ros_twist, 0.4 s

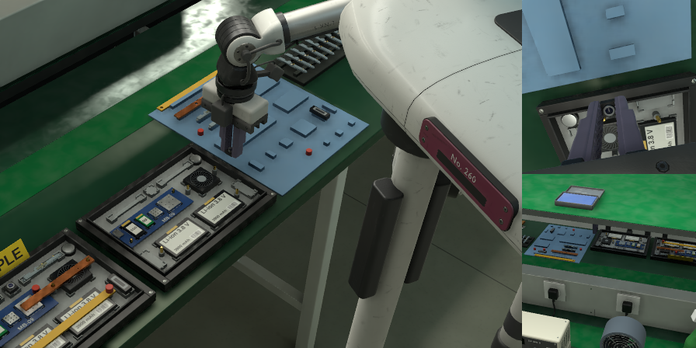R 611 122 61, 0 0 -100, -90 -43 0, 15. Base. Camera -419 656 1040, 64 -38 -67, -44 -89 7

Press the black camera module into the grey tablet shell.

twist: {linear: {x: -0.006, y: 0.223, z: -0.014}, angular: {x: -0.01, y: 0.00, z: -0.02}}
gripper: {position: 0.000}
cmd_vel: {linear: {x: 0.000, y: 0.000}, angular: {z: 0.000}}
